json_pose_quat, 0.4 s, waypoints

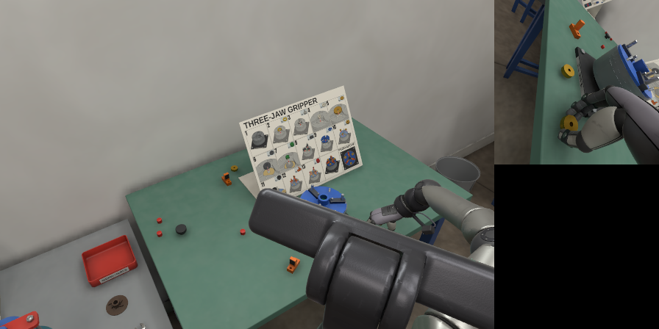R 488 -388 866, 0 0 -100, 40 91 0, 20, tips 13 22 104, 20 53 106, 6 56 105, -8 34 53. Base. Camera -77 108 1721, 75 -16 -64, -25 -97 -5
{"arm": {"position": [0.488, -0.388, 0.866], "rotation": [0.001, -0.206, -0.978, 0.001], "gripper": 0.020, "thumb": [0.013, 0.022, 0.104], "index": [0.020, 0.053, 0.106], "middle": [0.006, 0.056, 0.105], "ring": [-0.008, 0.034, 0.053]}, "base": [0.000, 0.000, 0.000]}

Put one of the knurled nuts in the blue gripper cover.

{"arm": {"position": [0.488, -0.388, 0.893], "gripper": 0.004, "thumb": [0.014, 0.034, 0.101], "index": [0.019, 0.047, 0.104], "middle": [0.005, 0.050, 0.103], "ring": [-0.008, 0.035, 0.049]}}
